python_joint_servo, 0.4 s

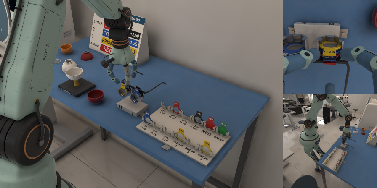R joints -6 20 104 -3 47 -44, 468 44 112, 2 -3 -100, 62 79 -1, 54, tips 0 -25 146, 22 13 146, -47 27 147. Torso joints 270. Base. Camera -292 -488 688, 70 42 -57, 50 -86 -2
arm.servo_j([-0.106, 0.356, 1.810, -0.058, 0.820, -0.760])
arm.gripper.move(0.054)
arm.move_thumb(0.000, -0.025, 0.146)
arm.move_index(0.022, 0.013, 0.146)
arm.move_middle(-0.047, 0.027, 0.147)
torso.move(0.270)
base.move(0.000, 0.000, 0.000)

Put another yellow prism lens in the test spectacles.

arm.servo_j([0.009, 0.283, 1.858, -0.033, 0.841, -0.882])
arm.gripper.move(0.053)
arm.move_thumb(0.000, -0.025, 0.147)
arm.move_index(0.022, 0.013, 0.147)
